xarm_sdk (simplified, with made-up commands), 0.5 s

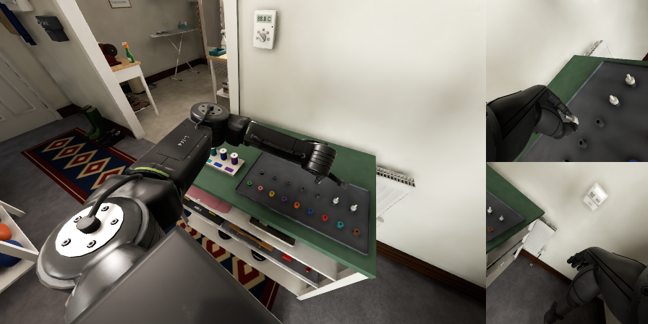R 376 -428 282, 0 0 -100, 100 0 0, 81, tips 13 -10 103, 18 89 104, 3 90 105, -11 90 102, -24 88 86. L 565 54 99, 5 -1 -100, -100 6 -5, 4, tips 13 -27 105, 13 -50 105, 5 -37 54, -8 -34 48, -18 -34 44. Base. Head 38 46. Camera 117 47 559, 55 43 -72, 61 -79 0
right.set_servo_cartesian([375.5, -428.5, 282.3, -179.9, -0.2, 90.1])
right.set_gripper_position(850)
right.move_thumb(12.5, -10.4, 103.3)
right.move_index(17.8, 89.0, 104.3)
right.move_middle(3.3, 89.6, 105.3)
right.move_ring(-10.5, 89.9, 102.2)
right.move_little(-23.7, 87.8, 85.8)
left.set_servo_cartesian([564.8, 54.4, 99.3, -177.0, -0.2, -93.5])
left.set_gripper_position(40)
left.move_thumb(12.6, -27.5, 105.0)
left.move_index(13.0, -50.3, 105.4)
left.move_middle(5.3, -37.5, 54.3)
left.move_ring(-8.1, -34.1, 48.4)
left.move_little(-17.9, -34.1, 43.8)
base.move(0.0, 0.0, 0.0)
head.move(37.8, 45.8)

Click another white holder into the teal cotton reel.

right.set_servo_cartesian([375.4, -427.6, 282.7, -179.9, -0.1, 90.0])
left.set_servo_cartesian([542.6, 187.1, 106.5, -177.6, -0.2, -85.4])
left.set_gripper_position(0)
left.move_thumb(13.6, -41.2, 100.8)
left.move_index(15.0, -37.7, 101.6)
left.move_middle(5.3, -37.5, 52.3)
left.move_ring(-8.1, -34.4, 47.8)
left.move_little(-17.7, -34.3, 43.6)
base.move(0.0, 0.1, 0.0)
head.move(37.7, 45.8)
